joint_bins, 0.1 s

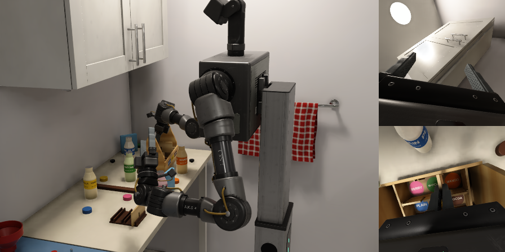R joints 34 5 20 73 59 -92 93, 600 -453 109, 31 4 -95, 15 -99 0, 5. L joints -25 22 9 121 -31 63 111, 303 238 380, 26 -59 77, 56 -55 -62, 110. Torso joints 935. Base. Camera -328 1492 824, 34 -90 -28, -94 -35 -1

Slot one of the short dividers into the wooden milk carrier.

130 124 138 123 122 137 125 1 128 128 128 128 128 128 128 255 128 128 128 128
